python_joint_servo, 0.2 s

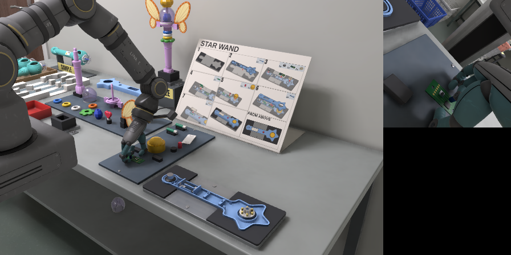R joints -11 63 -20 88 16 70 165, 387 -45 -3, 0 0 -100, -100 -1 0, 21, tips 13 16 90, 14 63 91, 5 37 62. Torso joints 573. Base. Camera -223 -732 527, 71 56 -43, 62 -79 0
arm.servo_j([-0.196, 1.108, -0.342, 1.531, 0.276, 1.213, 2.882])
arm.gripper.move(0.021)
arm.move_thumb(0.013, 0.016, 0.090)
arm.move_index(0.014, 0.063, 0.091)
arm.move_middle(0.005, 0.037, 0.062)
torso.move(0.573)
base.move(0.000, 0.000, 0.000)

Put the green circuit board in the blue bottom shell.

arm.servo_j([-0.197, 1.110, -0.343, 1.531, 0.279, 1.210, 2.881])
arm.gripper.move(0.010)
arm.move_thumb(0.014, 0.024, 0.090)
arm.move_index(0.015, 0.056, 0.091)
arm.move_middle(0.005, 0.036, 0.062)
